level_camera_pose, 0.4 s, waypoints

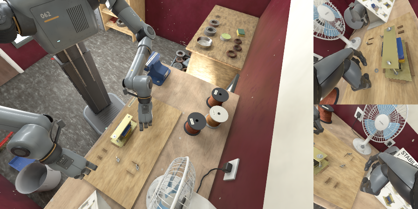R -247 624 85, 0 100 0, 87 0 -48, 10, tips 17 28 107, 26 65 109, 6 44 75, -13 40 66. L -36 714 307, 1 100 -1, -13 1 99, 12, tips 17 -26 107, 26 -66 109, 6 -44 75, -13 -40 67. Camera 790, 4 86 51, 100 -5 0
R438656271500600500587500452010t500500500i500500500m500500500r500500500 L491678327501600499487501599012t500500500i500500500m500500500r500500500

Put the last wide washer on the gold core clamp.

R438656271500600500588500452010 L489685322500600498489502599013i500500499
